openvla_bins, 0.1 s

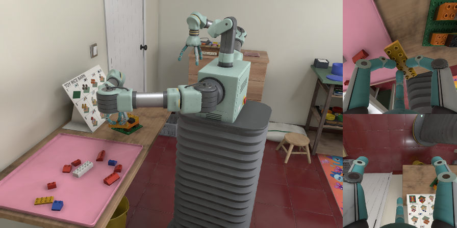R 131 -336 1775, -3 90 43, -70 29 -65, 142, tips 0 -82 147, 71 41 147, -71 41 147. L -269 49 1451, -3 91 42, 6 -41 91, 22, tips 0 23 133, 15 -9 133, -15 -9 133. Base. Camera 777, 3 -91 -42

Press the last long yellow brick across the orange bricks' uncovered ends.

128 128 128 128 128 128 255 128 128 128 128 128 128 128 128 128 127 119 148 128 148 137 13 128 128 128 128 128 128 128 128 128 128 128 128
